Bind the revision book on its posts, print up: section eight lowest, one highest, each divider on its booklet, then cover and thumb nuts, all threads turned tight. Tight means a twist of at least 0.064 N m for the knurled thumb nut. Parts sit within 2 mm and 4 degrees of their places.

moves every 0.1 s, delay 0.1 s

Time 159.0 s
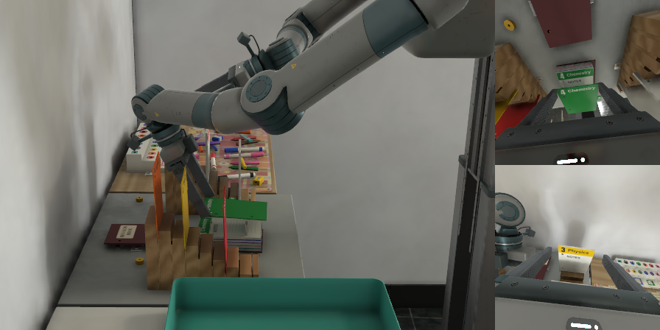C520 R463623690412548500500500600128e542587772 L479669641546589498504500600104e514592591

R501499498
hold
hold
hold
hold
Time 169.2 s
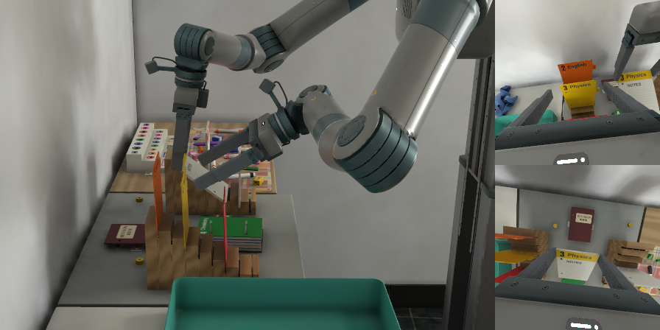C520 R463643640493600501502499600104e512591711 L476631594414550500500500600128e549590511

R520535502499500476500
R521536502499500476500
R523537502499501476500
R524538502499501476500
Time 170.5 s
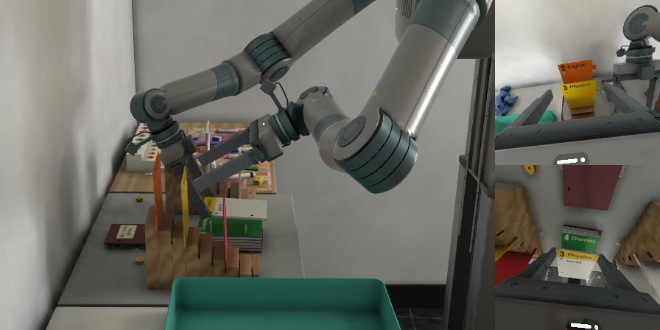C520 R479669640547588498504500600104e513593693 L476631594414550500500500600128e549590511

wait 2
R501499502 L501499502
L500500503
hold
R501499502
hold
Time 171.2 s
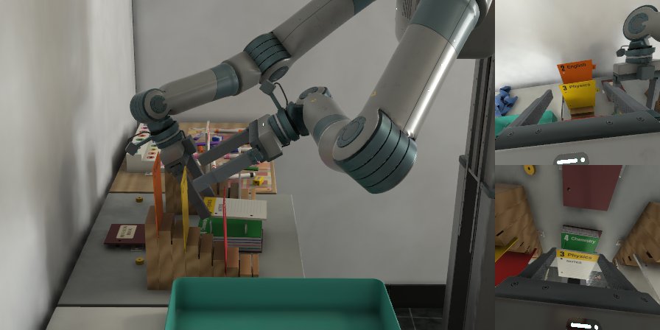C520 R479669641547588498504500600104e513593693 L476631595414550500500500600128e549590512

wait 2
L500499501
R499499501500500499500 L499500501
R498500501 L497501501
R497500501500501498500 L496502501
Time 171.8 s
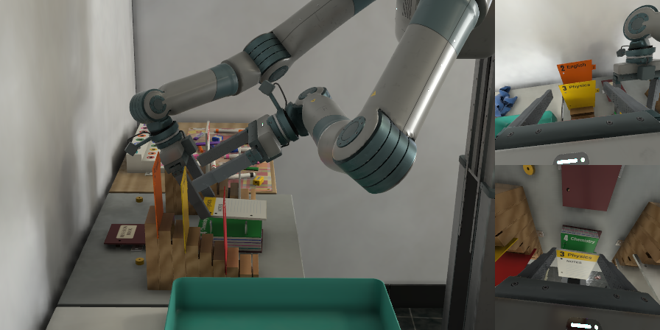C520 R478669641548588498504500600104e513592692 L475631595414550500500500600128e549590512

R498501501 L495503501
R498500501 L495503501
R498501501500500499500 L496503501
R497501501500500498500 L496502501
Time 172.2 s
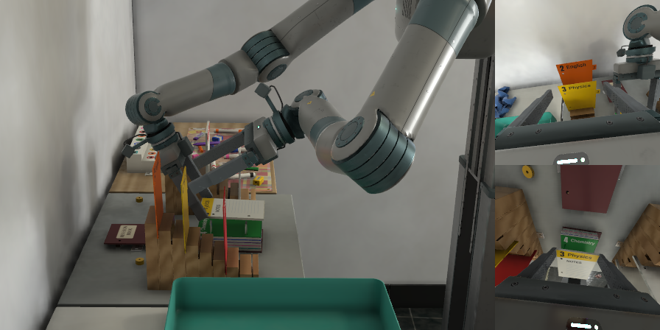C520 R477670641549587498504500600104e512591690 L473633594414550500500500600128e548590512

R498501501 L496502501
R498502501 L495502501
R499504501 L495502501
R500505502 L495502501
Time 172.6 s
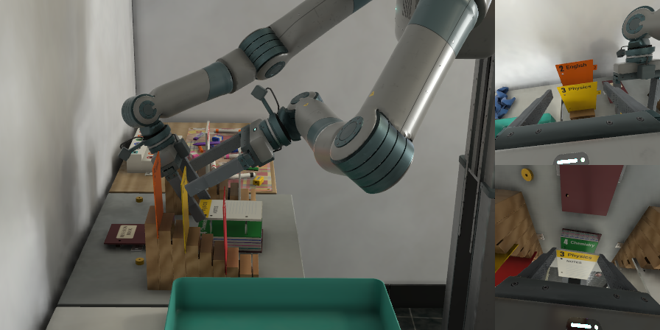C520 R476671641550586498504500600104e511588686 L471634594414550500500500600128e548590513

R501505501 L495502501
R502505501 L496502501
R501503501 L497502501
R501502501 L498501501
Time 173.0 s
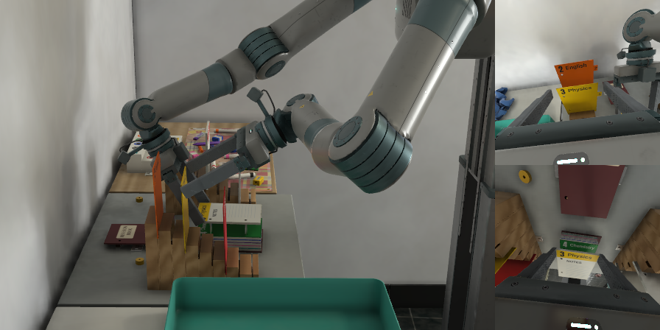C520 R475673641550586498504500600104e511588684 L470635594414550500500500600128e548590513

hold
hold
R503499501
R504499501
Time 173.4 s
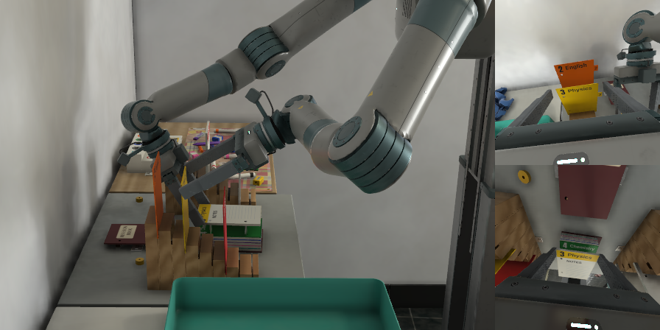C520 R475674641550586498504500600104e511587684 L469635594414550500500500600128e548590513

R504499502
R502499503
R500498502
R499498501
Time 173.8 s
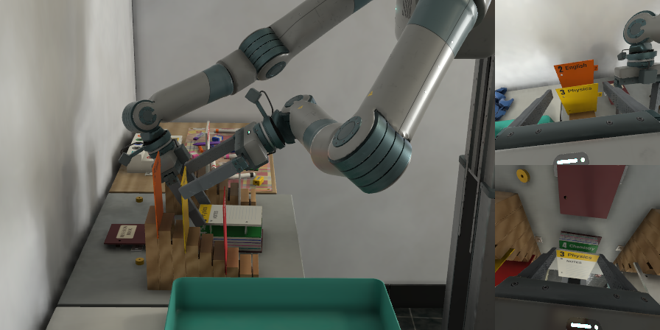C520 R476674641550586498504500600104e511588684 L469635595414550500500500600128e548590513

R499498500
R501499500
R503499500
R505499501
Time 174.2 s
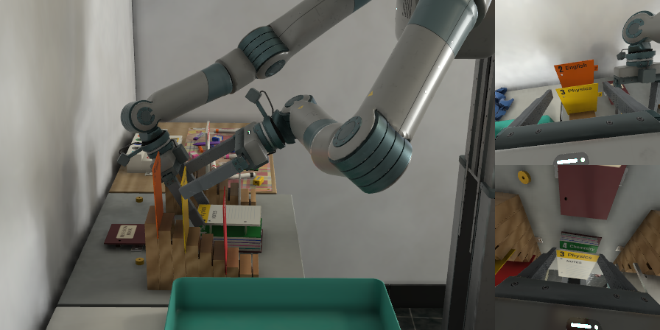C520 R475674641550586498504499600104e511587683 L469635594414550500500500600128e548590513

R505499502
R503499503
R500499503
R499499501
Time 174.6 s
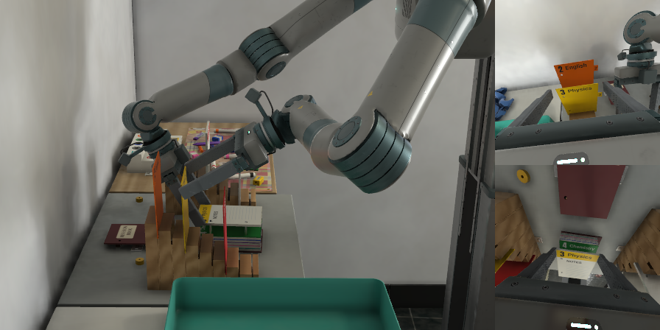C520 R475674641550586498505500600104e511588684 L469635595414550500500500600128e548590513

hold
R501499500
R502499500
R503501501
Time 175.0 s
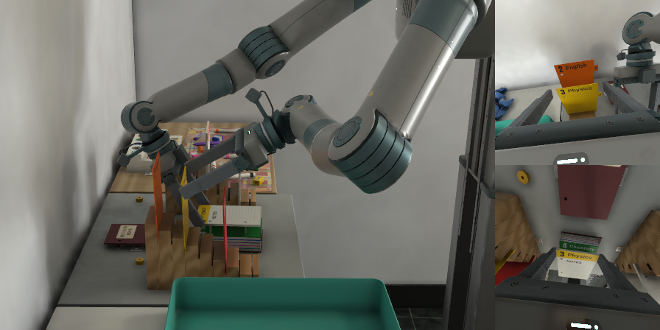C520 R475674641550586498504499600104e511587683 L469635594414550500500500600128e548590513

hold
hold
hold
hold
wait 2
